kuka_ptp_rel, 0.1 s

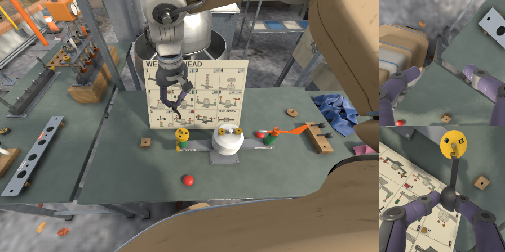R joints 120 2 -120 82 -67 32 68, 433 -118 236, 3 -3 -100, -18 98 -3, 0, tips 0 -9 145, 0 7 146. L joints 141 59 -133 117 -81 23 -19, 322 408 253, 0 0 -100, 94 34 0, 56, tips 0 37 146, 0 -36 146. Torso joints 597. Base. Camera 84 -27 597, 55 -22 -81, -37 -93 0

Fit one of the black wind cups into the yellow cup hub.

R: PTP_REL {A1 -1.58, A2 -0.12, A3 -0.22, A4 0.09, A5 0.76, A6 -1.52, A7 0.24}
L: PTP_REL {A1 0.00, A2 -0.06, A3 0.03, A4 0.05, A5 0.01, A6 0.02, A7 0.09}
L: GRIP(56.8)
